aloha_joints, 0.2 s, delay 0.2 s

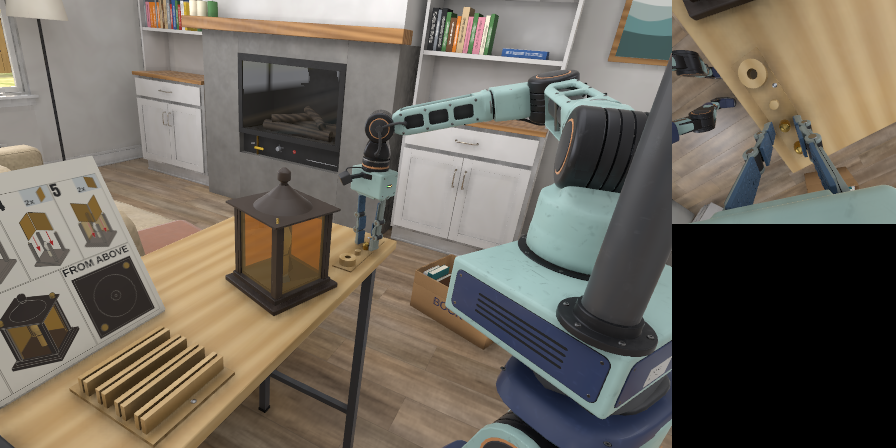R joints 51 83 74 102 94 -73 -53, 525 -22 834, 0 0 -100, 97 22 0, 35. Torso joints 402. Base. Camera -228 571 1277, 77 -51 -39, -52 -85 8
[0.886, 1.447, 1.298, 1.784, 1.636, -1.280, -0.926, 0.25, 0.402, 0.000, 0.000, 0.000]

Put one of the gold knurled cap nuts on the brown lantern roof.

[0.886, 1.482, 1.294, 1.777, 1.601, -1.283, -0.923, 0.25, 0.405, 0.000, 0.000, 0.000]
